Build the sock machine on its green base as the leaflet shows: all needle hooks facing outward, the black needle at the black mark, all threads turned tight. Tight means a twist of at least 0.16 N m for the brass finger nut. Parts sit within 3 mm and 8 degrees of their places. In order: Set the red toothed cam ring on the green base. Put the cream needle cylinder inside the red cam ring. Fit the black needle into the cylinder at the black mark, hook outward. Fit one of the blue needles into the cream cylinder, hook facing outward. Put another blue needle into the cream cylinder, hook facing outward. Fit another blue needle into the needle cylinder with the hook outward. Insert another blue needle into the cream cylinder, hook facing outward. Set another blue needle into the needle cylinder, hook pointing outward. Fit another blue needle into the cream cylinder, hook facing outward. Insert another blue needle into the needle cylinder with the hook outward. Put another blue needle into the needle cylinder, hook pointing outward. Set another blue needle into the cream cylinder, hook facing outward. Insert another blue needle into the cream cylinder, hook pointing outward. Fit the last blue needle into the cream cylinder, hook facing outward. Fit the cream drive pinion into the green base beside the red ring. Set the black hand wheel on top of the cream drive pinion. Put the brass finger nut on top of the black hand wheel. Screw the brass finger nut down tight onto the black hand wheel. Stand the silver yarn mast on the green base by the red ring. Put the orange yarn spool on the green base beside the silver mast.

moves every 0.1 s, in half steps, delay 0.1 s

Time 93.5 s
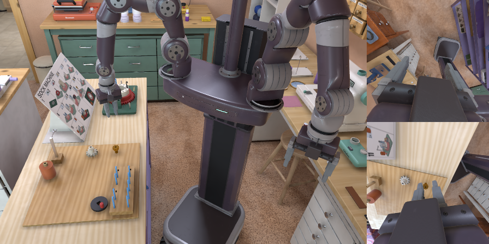C540 R425693492500600501587499549024e445570497 L587654383499600500414499551094e579542426

R533510365497526499500
R533514365496526500500
R533516365496528500500
R533518368496526500500
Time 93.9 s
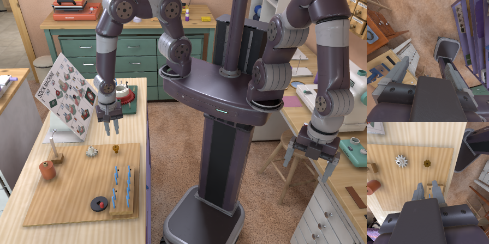C540 R432696464500600502595500532024e449572478 L587654382499600500414499551094e579542426

R533522368497526499500
R529530383497524499500
R525538412495518498500
R515538445495510498500
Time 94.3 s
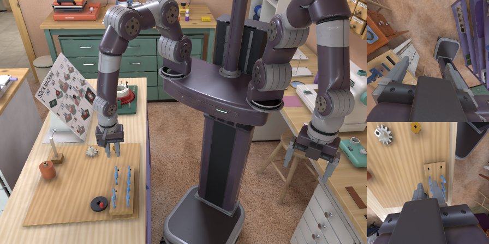C540 R437701438500600502599500515024e454579460 L587654382499600500414499552094e579542426

R507534479
R502522495
R501510502
hold
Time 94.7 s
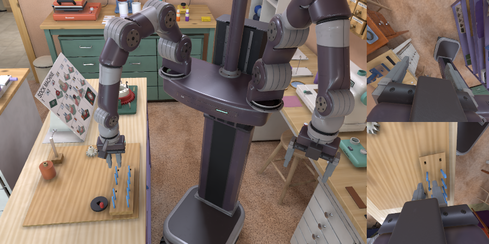C540 R439708433500600500599500512024e454586455 L587654382499600500414499551094e579542426

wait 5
R499498503
hold
hold
R499500503
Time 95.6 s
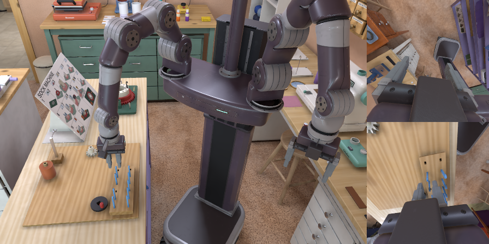C540 R439708434500600500599500512024e454587455 L587654382499600500414499551094e579542426

hold
R501502502
R501516502
R502532504
R500536504
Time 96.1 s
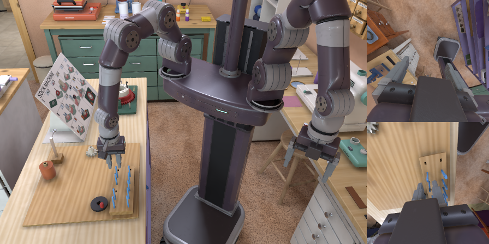C540 R438709434500600500599500512024e454588454 L587654382499600500414499551094e579542426

R499528503
R501514502
R501504502501500502476
R501498502
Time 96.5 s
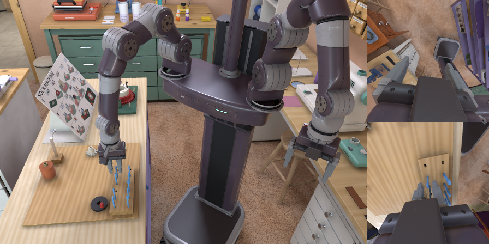C540 R438716434501600500599499512024e452593453 L587654382499600500414499551094e579542426

hold
hold
hold
R501490502
R501480502
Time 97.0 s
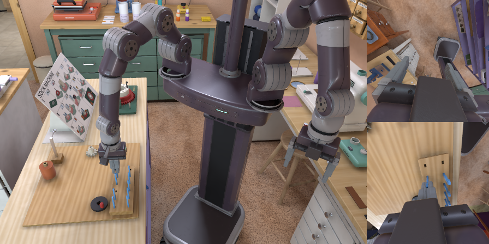C540 R438715434500600501599500512004e453593453 L587654382499600500414499551094e579542426

R501466502
R499454507
R494450528499494498500
R487450555499484498500
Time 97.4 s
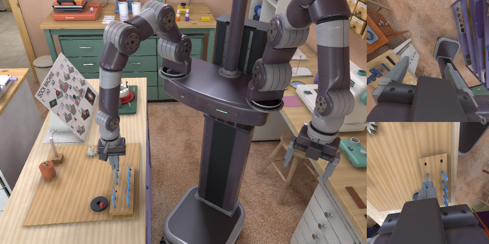C540 R438709434499600500599501512004e454587455 L587654382499600500414499551094e579542426

R477456589500472500500
R473462616503466501500
R470470629503462501500e477466583
R469476631503460501500e479472588
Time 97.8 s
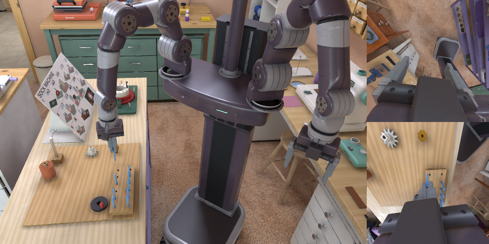C540 R434700451500600499596501529004e451577467 L587654382499600500414499551094e579542426

R469478631504462498500
R470480633504462500500
R470482633503460501500
R472484632503460501500
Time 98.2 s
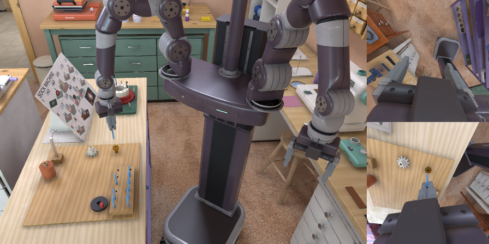C540 R428695478500600499583501555004e447572486 L587654383499600500414499551094e579543426

R470484633504460500500
R471486635504460500500
R471486635504460500500
R471488635504460500500
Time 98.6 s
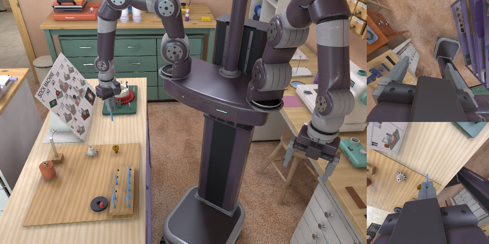C540 R422692505500600498564501577004e445569505 L587654383499600500414499551094e579543426

R470488633504460500500
R470490633504460500500
R470490633504460500500
R471492635504460498500
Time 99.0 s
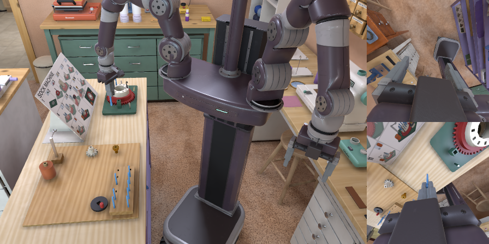C540 R415689532500600499539501592004e445570522 L587654383499600500414499551094e579543426

R470494633502460499500
R470498633503460501500
R471502631503462501500
R474508622504464500500
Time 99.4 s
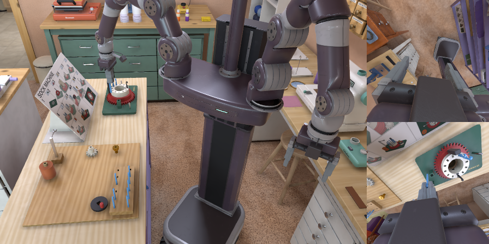C540 R409688559500600498511502599004e444576537 L587654383499600500414499551094e579543426

R479520597504470500500
R486530567503478501500
R493532535503488501500
R499526512
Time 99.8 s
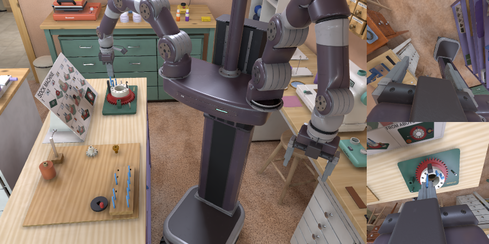C540 R404692580500600499489501599004e442587548 L587654383499600500414499551094e579543426

R501516502
hold
hold
hold
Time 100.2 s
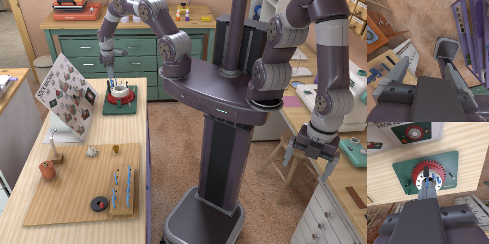C540 R404696582500600500488500599004e441590550 L587654383499600500414499551094e579543426

R501498497
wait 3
R502498499
hold
R504498498
R503498496
hold
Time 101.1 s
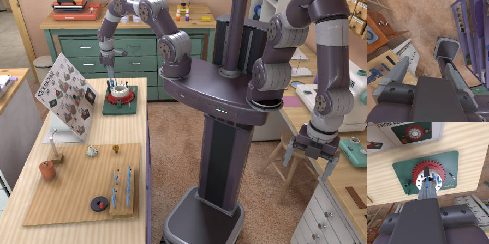C540 R404696582500600500488500599004e441590549 L587654383499600500414499551094e579543426

hold
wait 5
R502500499
R502504499
R502508499
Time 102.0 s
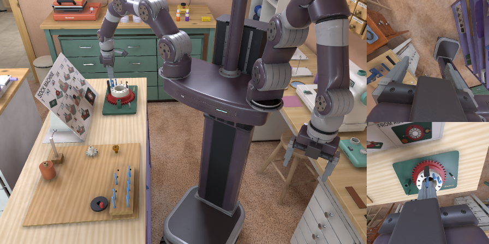C540 R404696582500600500488500599004e441590549 L587654383499600500414499551094e579543426

R502508499
R502508499
R502508499
R501510497
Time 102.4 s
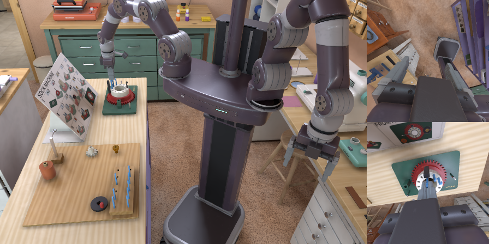C540 R404698582500600500488500599004e441592550 L587654383499600500414499551094e579543426

R501510497
R502510499
R502508499
R502508499
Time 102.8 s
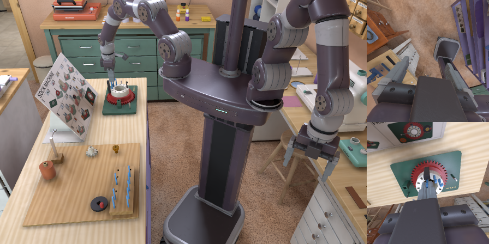C540 R404701582500600500488500599004e440593550 L587654383499600500414499551094e579543426

R502508499
R502510499
R501510497
R501508497
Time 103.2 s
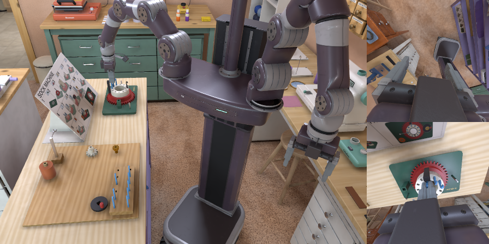C540 R404703582500600500488500599004e440595551 L587654383499600500414499551094e579543426

R502508499
R502508499
R502508499
R502508499
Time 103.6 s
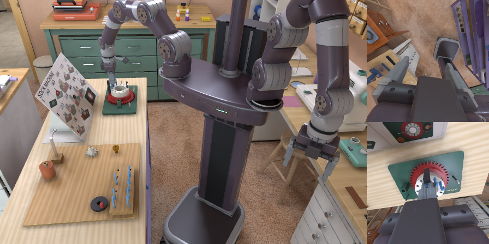C540 R404705582500600500488500599004e439597551 L587654383499600500414499551094e579543426

R502510499
R502510499
R502506499
hold
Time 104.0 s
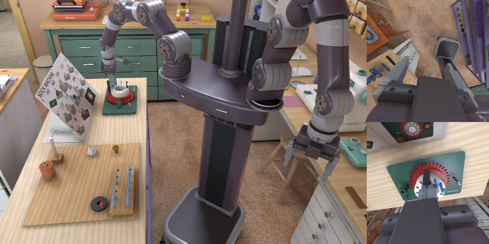C540 R404707582500600500488500599004e439599551 L587654383499600500414499551094e579543426

hold
hold
R500500500
hold
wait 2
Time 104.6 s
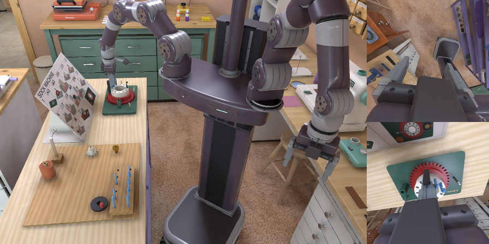C540 R404707582500600500488500599004e439599551 L587654383499600500414499551094e579543426

R502498499
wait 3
R500498500500500500510
R500498500500500500506
R502498499
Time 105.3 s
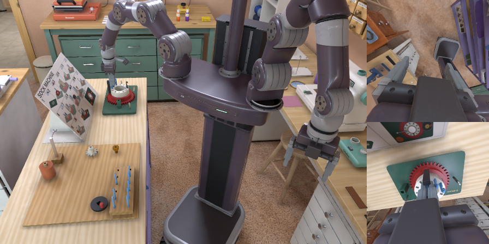C540 R404707582500600500488500599014e439599551 L587654383499600500414499551094e579543426

R501492497
R501482497
R501466497
R505456493
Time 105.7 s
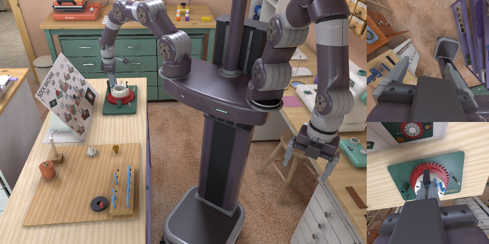C540 R404706582500600500488500599010e439597551 L587654383499600500414499551094e579543426

R512454470500508500500
R520458441500518500500
R529466410500528500500
R537476386498536501500
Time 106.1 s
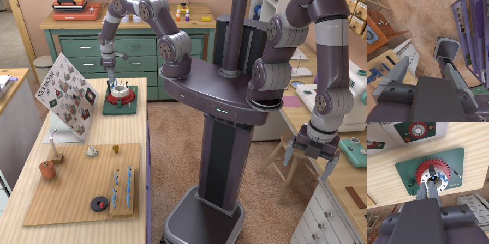C540 R406697576500600501494499600010e441587547 L587654383499600500414499551094e579543426

R541486375498538501500
R542490372497540499500
R543494371497540499500
R543498371497540499514
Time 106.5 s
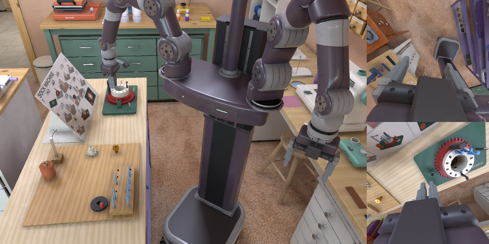C540 R414693551499600501521499598010e444576533 L587654383499600500414499551094e579543426

R543500371497540499500
R542500372497540499500
R543502371497540499500
R543502371497540499500
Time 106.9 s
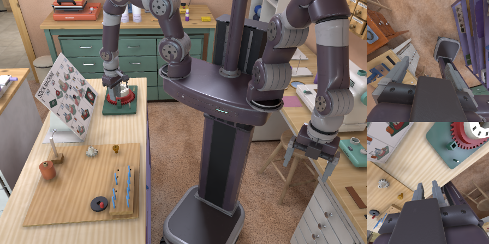C540 R423693524500600501548499588024e445571517 L587654383499600500414499551094e579543426

R542502372496538500500
R543504371496540500500
R544506373497540499500e514502406
R542506372497540499500e524506403
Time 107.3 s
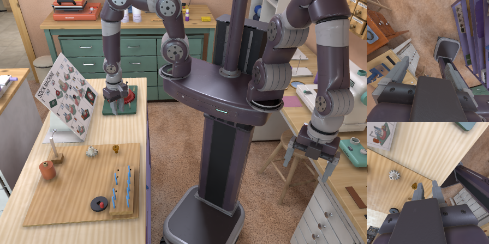C540 R431694498500600501571500570024e446569499 L587654383499600500414499551094e579543426

R542508370498540501500e531510404
R543510371497540499500e536512406
R543512371496540500500e541516411 Le499500503
R546514372497540499500e540520413 Le500498500
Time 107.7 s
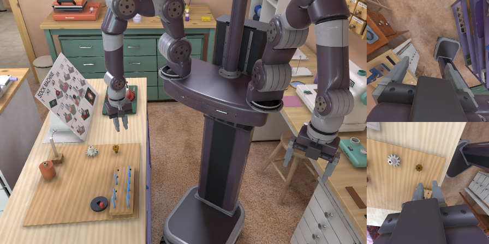C540 R439696471500600501588500548024e452571478 L587654383499600500414499552094e579543426

R542518374497540499500
R541526384497538499500
R534534407496530500500
R523538433496520500500
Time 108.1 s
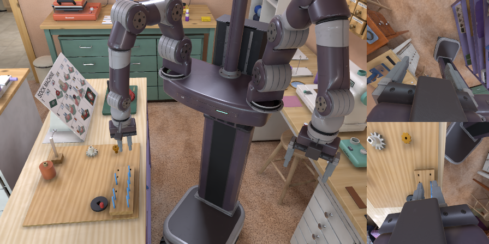C540 R448700446500600502598500521024e460577461 L587654382499600500414499552094e579543426

R513534467
R504528491
R500516500497502499500
hold
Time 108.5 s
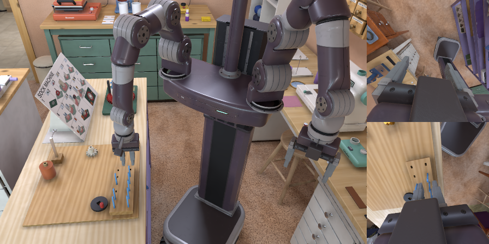C540 R451707437500600501599500512024e461584454 L587654382499600500414499552094e579543426

hold
R501498502
hold
hold
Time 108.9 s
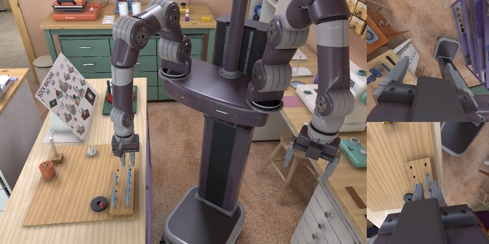C540 R451708436500600500599500511024e461584453 L587654382499600500414499551094e579543426

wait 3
R497498504
hold
hold
R502502504
R500518504500498500500
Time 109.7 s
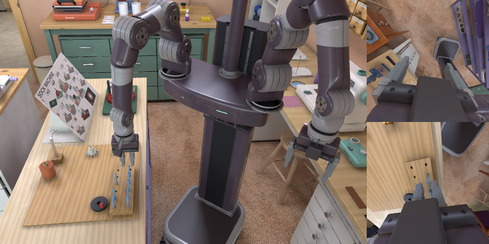C540 R451708437500600500599500512024e461584454 L587654382499600500414499551094e579543426

R498532505
R500534504
R500528504
R501516502
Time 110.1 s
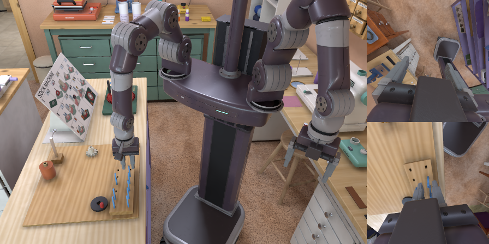C540 R450713437500600501599500512024e459589452 L587654382499600500414499551094e579543426

R501504502498500501476
hold
hold
hold
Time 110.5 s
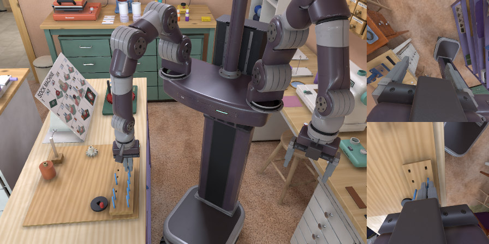C540 R450716437500600500599500513004e459591451 L587654382499600500414499551094e579543426

R499496503
R499490503
R499480503
R499466503500500500500
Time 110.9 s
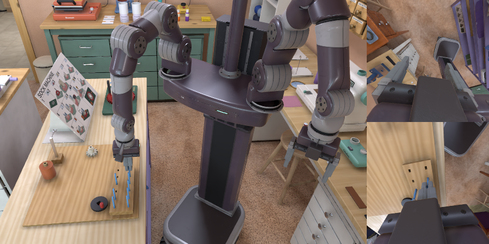C540 R450714437500600500599500512004e459591452 L587654382499600500414499551094e579543426

R498454505500498500500
R491450527500490500500
R483450551500478500500
R472456583502464499500
